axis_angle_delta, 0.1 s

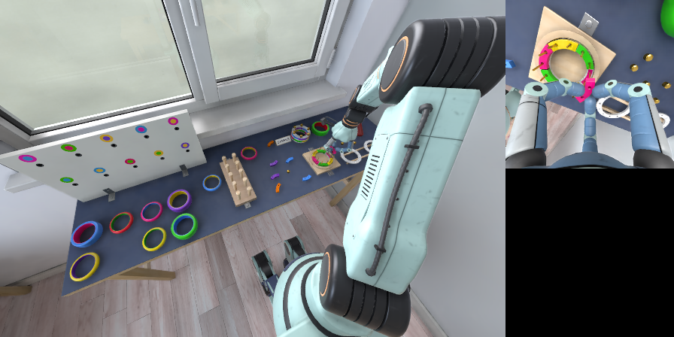R 356 -342 61, 0 1 -100, 1 -100 -1, 12, tips 0 -17 132, 10 7 132, -10 7 132. Base. Camera 43 182 640, 51 -22 -83, -39 -92 0

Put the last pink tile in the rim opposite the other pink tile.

position: 0.0 0.0 -0.6; gripper: 0.0; thumb: 0.0 0.7 -0.5; index: 0.0 -0.5 -0.2; middle: 0.0 -0.6 -0.2
base: 0.0 0.0 0.0
